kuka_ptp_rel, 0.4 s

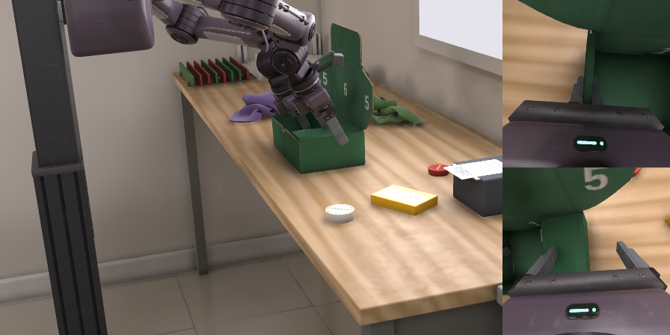R joints 75 52 -100 111 -51 -37 139, 502 -173 93, 46 5 -89, 0 -100 -6, 110. L joints 44 27 -67 88 -61 -55 121, 515 68 26, 39 -1 -92, -2 -100 0, 9. Torso joints 839. Base. Camera -52 -1795 585, 20 93 -31, 97 -24 -7

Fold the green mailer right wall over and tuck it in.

R: PTP_REL {A1 -2.34, A2 -5.73, A3 -1.10, A4 -6.50, A5 -0.71, A6 -1.19, A7 0.70}
R: GRIP(87.8)
L: PTP_REL {A1 -0.02, A2 0.05, A3 -0.01, A4 0.04, A5 0.05, A6 0.02, A7 -0.02}
L: GRIP(4.2)
